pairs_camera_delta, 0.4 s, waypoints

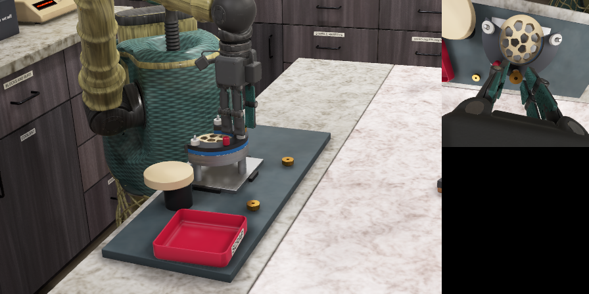R 37 -52 1458, 5 91 40, 51 -37 77, 33. Camera 1700, -5 -92 -40

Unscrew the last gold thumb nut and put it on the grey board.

position x=+1 y=+0 z=+0 rotation rx=-0.1 ry=-0.3 rz=-0.1 grip=-33
